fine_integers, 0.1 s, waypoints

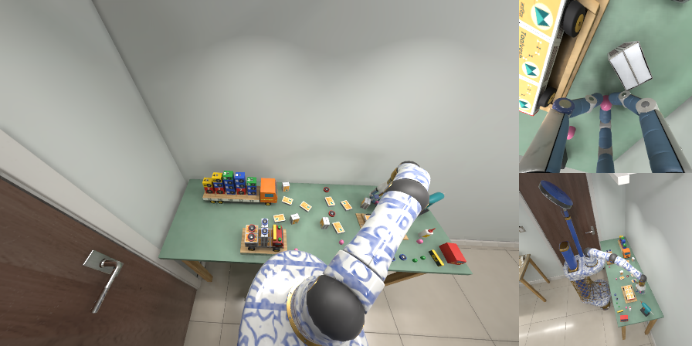R 531 -425 26, 0 -1 -100, 100 2 0, 12, tips 0 -13 146, 12 7 146, -13 7 146. Base. Camera 18 155 800, 66 4 -75, 6 -100 0
53133,-42454,2577,21991,22336,-28,1161,0,-1261,14562,1219,710,14565,-1279,724,14570,0,0,0

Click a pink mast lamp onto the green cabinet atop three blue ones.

53240,-41925,6988,22018,22291,-25,58,0,148,13731,-614,-351,13334,661,-329,13333,-8,66,0
